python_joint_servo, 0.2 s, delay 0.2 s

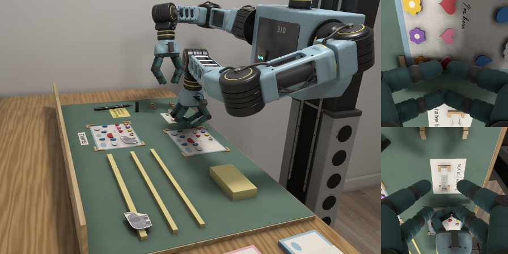R joints 104 92 -99 133 -76 84 41, 337 -278 132, -1 26 -97, -100 0 0, 28, tips 19 -22 131, 19 22 131, -19 22 131, -19 -22 131. L joints 70 -1 -90 97 -110 89 99, 316 -119 16, 0 -6 -100, 100 2 0, 3, tips 19 10 110, 19 -10 110, -19 -7 108, -19 7 108. Torso joints 635. Base. Camera 737 875 451, -36 -85 -37, -93 37 5
right.servo_j([1.823, 1.606, -1.735, 2.321, -1.319, 1.472, 0.710])
right.gripper.move(0.028)
right.move_thumb(0.019, -0.022, 0.131)
right.move_index(0.019, 0.022, 0.131)
right.move_middle(-0.019, 0.022, 0.131)
right.move_ring(-0.019, -0.022, 0.131)
left.servo_j([1.222, -0.022, -1.563, 1.690, -1.928, 1.561, 1.720])
left.gripper.move(0.003)
left.move_thumb(0.019, 0.010, 0.110)
left.move_index(0.019, -0.010, 0.110)
left.move_middle(-0.019, -0.007, 0.108)
left.move_ring(-0.019, 0.007, 0.108)
torso.move(0.635)
base.move(0.000, 0.000, 0.000)

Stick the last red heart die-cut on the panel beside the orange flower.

right.move_thumb(0.019, -0.023, 0.132)
left.servo_j([1.217, -0.026, -1.575, 1.673, -1.930, 1.546, 1.668])
left.gripper.move(0.000)
left.move_thumb(0.019, 0.007, 0.108)
left.move_index(0.019, -0.005, 0.106)
left.move_middle(-0.019, -0.006, 0.107)
left.move_ring(-0.019, 0.006, 0.107)
